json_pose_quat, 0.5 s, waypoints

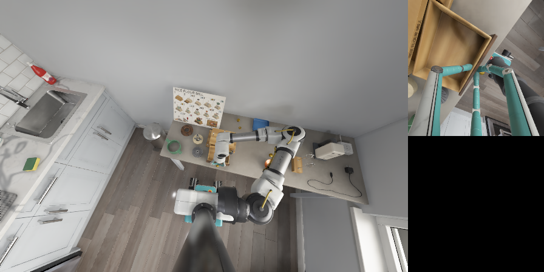R 284 -73 52, -4 -1 -100, -100 8 4, 5, tips 0 -16 198, 4 3 196, -4 3 197. Base. Camera 41 0 1081, 40 5 -91, 11 -99 0
{"arm": {"position": [0.284, -0.073, 0.052], "rotation": [0.016, 0.679, -0.733, -0.010], "gripper": 0.005, "thumb": [0.000, -0.016, 0.198], "index": [0.004, 0.003, 0.196], "middle": [-0.004, 0.003, 0.197]}, "base": [0.000, 0.000, 0.000]}

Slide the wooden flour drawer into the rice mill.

{"arm": {"position": [0.288, -0.089, 0.051], "rotation": [0.016, 0.690, -0.723, -0.011], "gripper": 0.045, "thumb": [0.000, 0.027, 0.176], "index": [-0.013, -0.026, 0.182], "middle": [0.017, -0.027, 0.180]}}
